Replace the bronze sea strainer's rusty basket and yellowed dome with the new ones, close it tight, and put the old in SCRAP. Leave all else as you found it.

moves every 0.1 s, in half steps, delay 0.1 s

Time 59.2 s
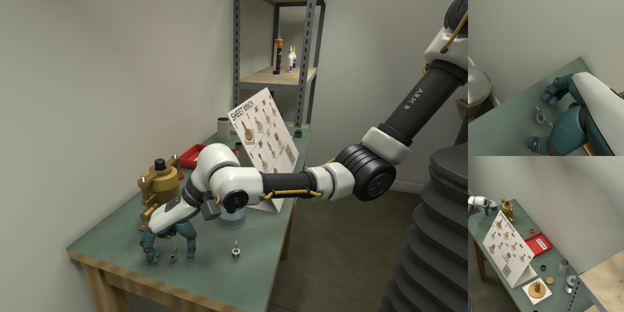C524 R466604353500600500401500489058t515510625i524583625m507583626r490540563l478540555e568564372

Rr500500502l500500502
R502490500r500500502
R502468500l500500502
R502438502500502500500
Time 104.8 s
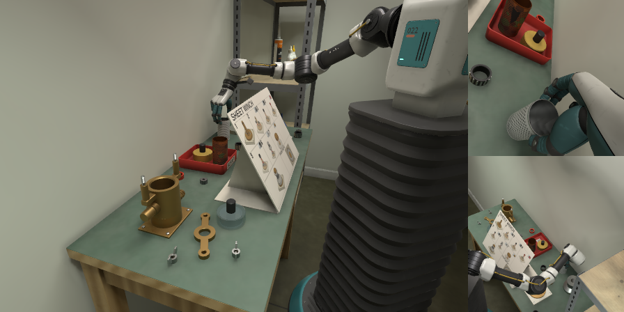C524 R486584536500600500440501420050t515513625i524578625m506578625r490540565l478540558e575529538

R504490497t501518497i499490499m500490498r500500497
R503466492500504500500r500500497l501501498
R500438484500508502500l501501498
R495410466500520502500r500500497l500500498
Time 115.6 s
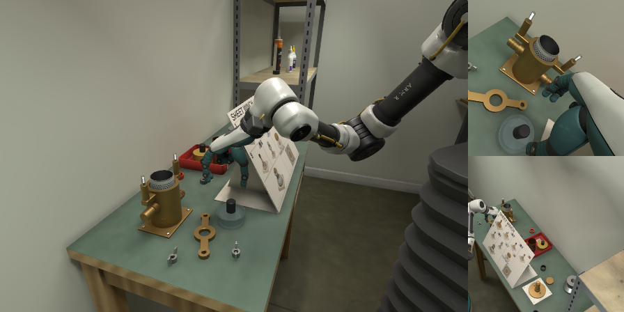C524 R495579387500600500405500531073t515503624i524590625m506591625r490540566l479539560e583561413

R510526497
hold
R500498498
hold
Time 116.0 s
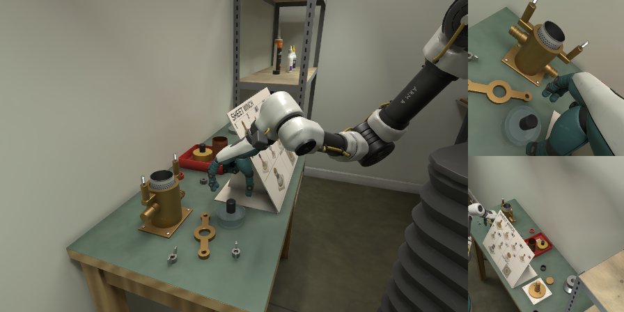C524 R497584387500600500406500533073t515503624i524590625m506591625r490540566l479539560e589563411

R502500498t500506500i500494500m500494500
R501514496t500513500i500488500m500488500
R501530496i500488500m500488500
R499538496t500501500i499500500m500499500
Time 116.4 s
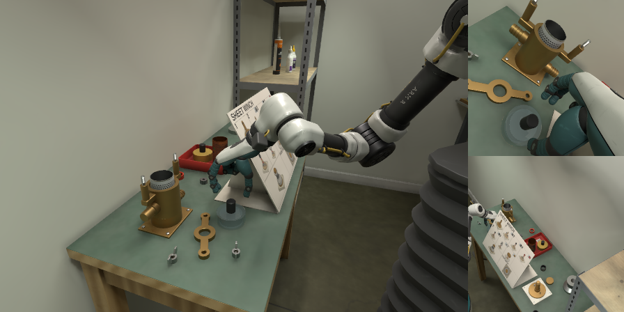C524 R497586387500600500406500533057t515511624i524582625m506583625r490540566l479539560e589564411

R500538498t500505500i499498500m500498500r500500499l500500499
R500534498500502500500t500503500i500496500m500496500r500500501l501500500
R502532498t500504500i500495500m500495500l500500501
R502520498t500501500i500499500m500499500l500500501
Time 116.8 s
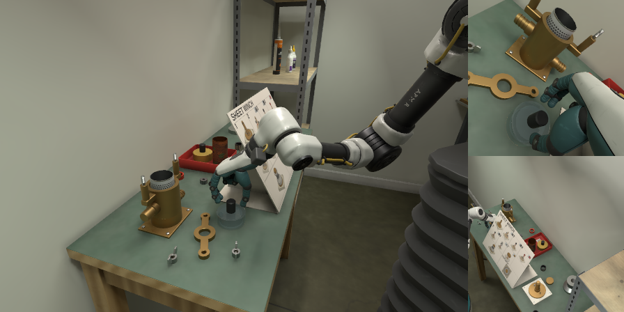C524 R496592387500600500406500534049t515515624i523579626m506579626r490540565l479539559e592566408

Rt500506499i500498499m500497499r500500499l500500499
Rt500499500i500499500m500499500r499500500l500500499
Rt500503500i500497500m500497500r500500499
Rt500499500i500500501m500501500r500500501
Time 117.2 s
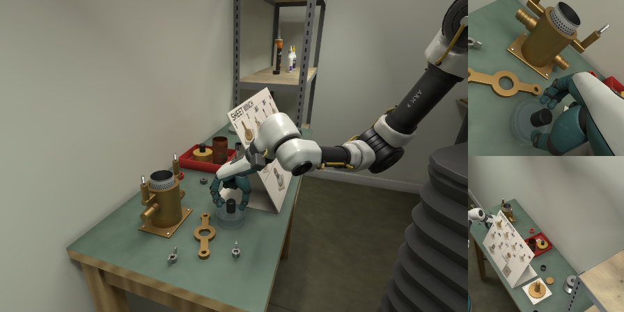C524 R497595387500600500406500534042t515518624i524576625m506575625r490540566l479539559e593566407

hold
Rt500499500i500501500m500501500
R499498496
hold
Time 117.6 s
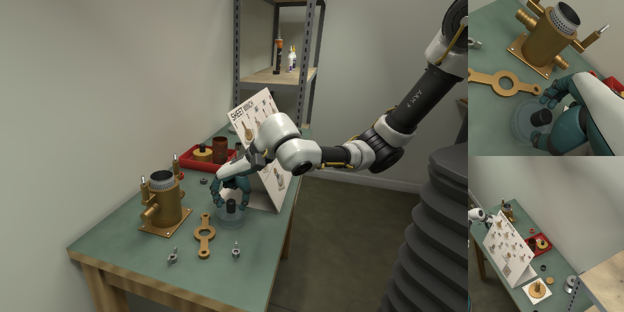C524 R497595387500600500406500534043t515518624i524576626m506576625r490540567l479539559e593566407

hold
hold
Rt500506500i500494500m500494500
Rt500512500i500488500m500488500
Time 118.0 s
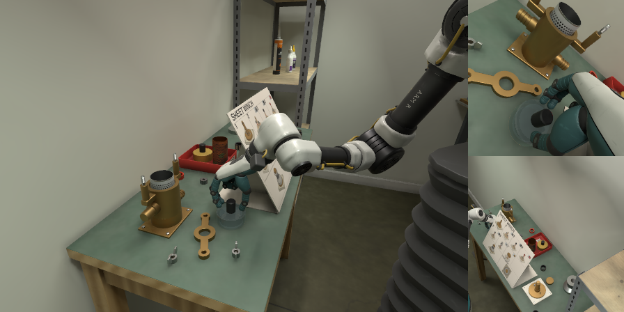C524 R496595386500600500406500534043t515518624i523576626m506576625r490540567l479539559e593567406

Ri500488500m500488500
Rt500511500i500488500m500488500
Rt500508500i500494500m500495500
Rt500499500i500499500m500499500
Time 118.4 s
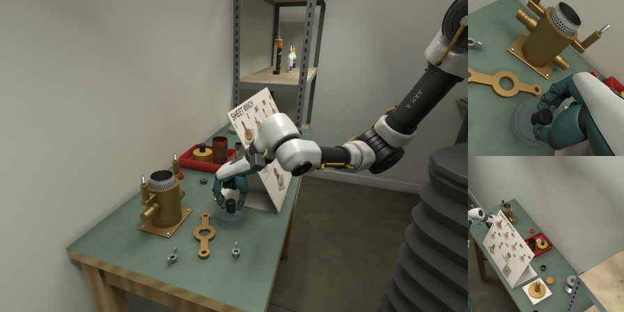C524 R496595386500600500406500534019t515529625i524562626m506563626r490540567l479539559e593567406

Rt501506498i499498499m500497498r500500499
Rt501512496i499494498m500494497r500500497l500500498
R500494498t502517494i499492497m499492496l501500497
R496470499t501516495r500500497
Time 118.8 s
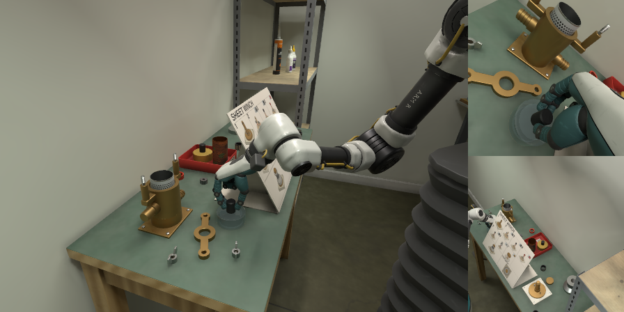C524 R496595387500600500406500534018t515530624i523562626m506563625r490540566l479539559e593566407

R488442498t501517495i499491497m499491497r500500497l501501497
R471414498t501516495m500491497r500500497
R455398498r500500497l500500498
R443390498r500500497l500500498
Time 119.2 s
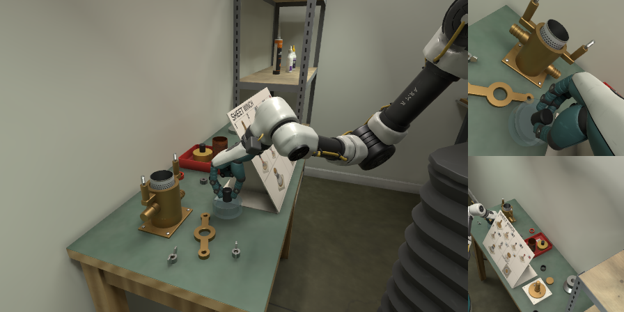C524 R493584387500600500406500534016t515531624i524561625m506562625r490540561l479540555e588565408

R439390498
R437392499r500501497l500501498
R435396497
R423410499
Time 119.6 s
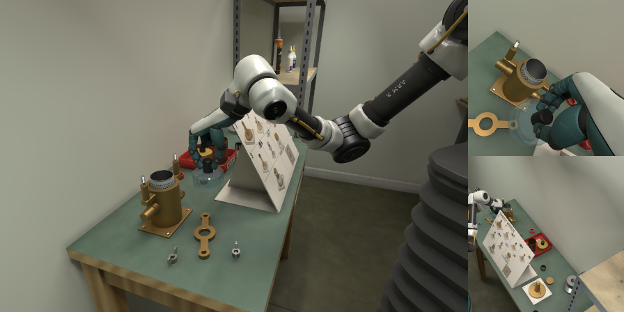C524 R481564387500600500406500534016t515531624i524561625m506562625r491540558l479540552e570559406

R409430499500498500500r499501499l500501499
R395460499
R397488498
R421518497r500501499
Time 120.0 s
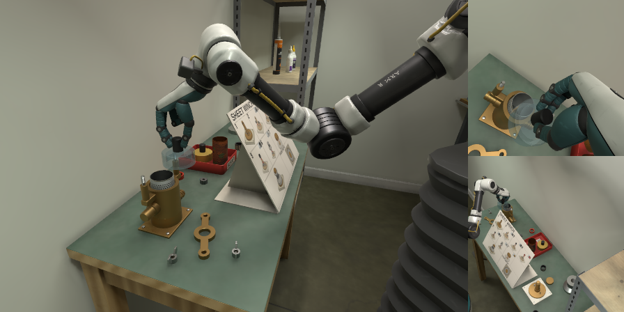C524 R466553387501600499406501533016t515531624i524561625m506562625r490541557l478541551e553551395

R455534498
R484530498
R498514500
hold
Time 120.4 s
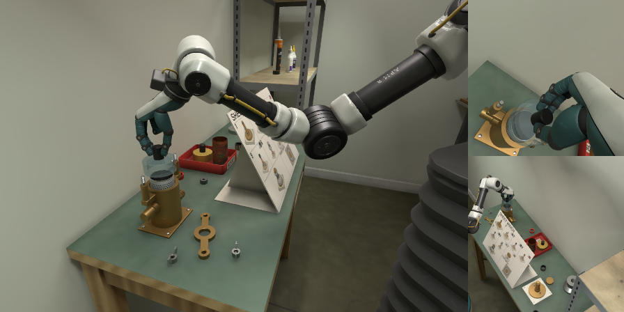C524 R454558387501600500406501533016t515531624i524561625m506562625r490542556l478541551e548547389

hold
hold
hold
hold
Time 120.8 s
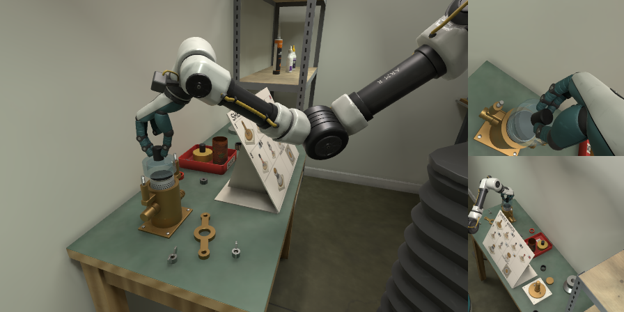C524 R454559387500600500406500533016t515531624i524561625m506562625r490542556l478541551e548548388

R506494499
hold
hold
hold
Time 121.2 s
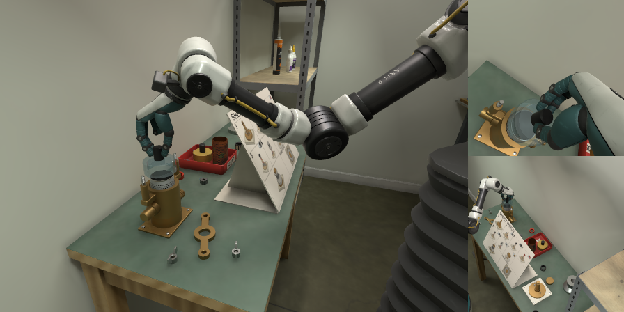C524 R455559387500600500406500533016t515531624i524561625m506562625r490542556l478541551e548548389

R502510500
R502522500
R502532500
R502528500
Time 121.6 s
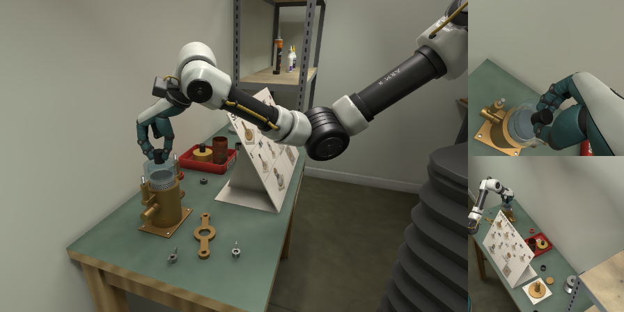C524 R454562387500600500406500533016t515531624i524561625m506562625r490542556l478541551e549549389

R504524499
R504520499
R504512499
hold
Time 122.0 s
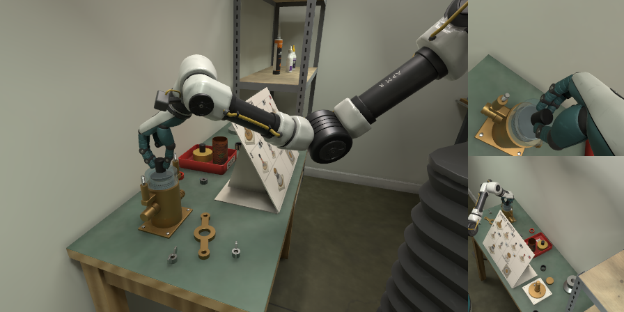C524 R455567387500600500406500533016t515530624i524561625m506562625r490542556l478541551e551550389

hold
Rt500512496i498493498m500493497r500501500
Rt500504499i499498499m500498499
Rt500499500i500501500m500501500r500499500
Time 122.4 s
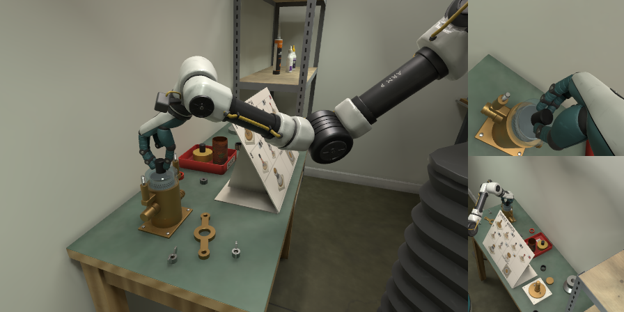C524 R455567387500600500406500533016t515530624i524561625m506562625r490542556l478541551e551551389

Rt500497500i501504500m500504500r500499500
Rt500496500i501505500m500505500
Rt500483500i500518500m500517500r500500503l500499501
Rt500482500i499519500m500519500r500499504l500498505
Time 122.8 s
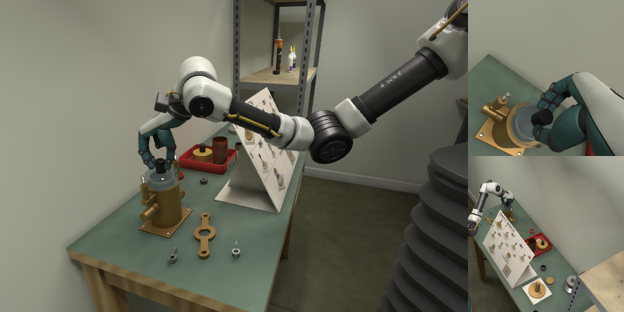C524 R454567387500600500406500533025t515526624i525566625m506566625r490542556l478541551e551551389

Rt500486500i499515500m500515500r500499508l500499504
Rr500499506l500499503
Rt500499500l500500502
Rr500500502
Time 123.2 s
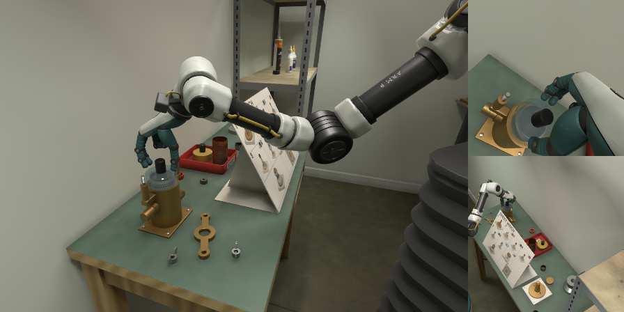C524 R454567387500600500406500533059t515510624i524583625m506584625r490540564l478540556e551551389

Rl501500502
R502490498r500500501
R504468497l500500502
R509442495500498500500l500500502
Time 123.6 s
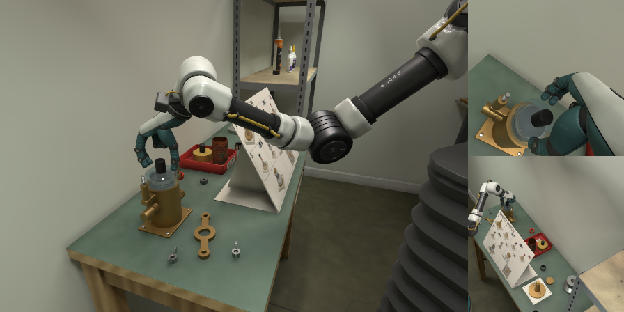C524 R454567387500600500406500533058t515510624i524583625m506584625r490540566l479540558e551551389

R534426483500486500500
R560430467500474500500
R584466454502466500500
R592512449500462500500
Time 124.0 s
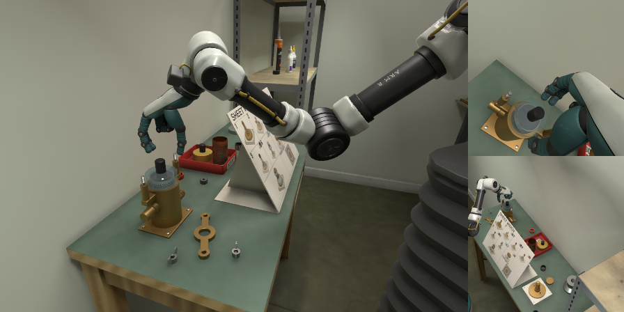C524 R461555383500600500403500523058t515510624i524583625m506584625r490540566l478540559e550550391

R588560451500464498500
R575586459500468498500
R554608468500476498500
R537618477500484500500
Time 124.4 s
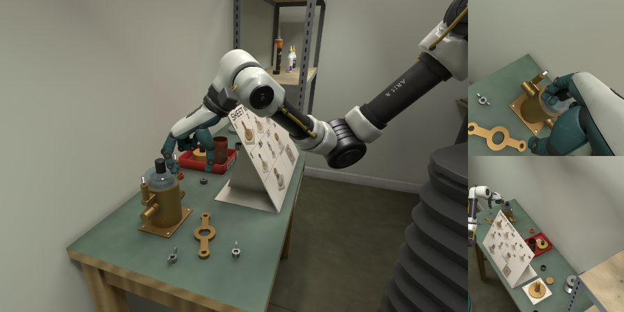C524 R475564376500600500400500504058t515510624i524583625m506584625r490540566l478540559e563558397

R522620485498490500500
R517618490
R511600494500496500500
R508578497
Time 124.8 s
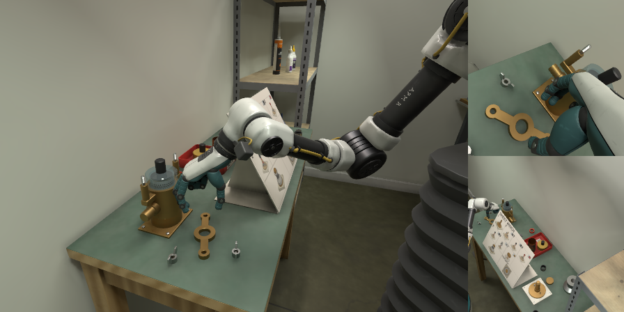C524 R480586373500600500400500495058t515510624i524583625m506584625r490540566l478540559e576565397

R504540497
hold
R502498498
hold
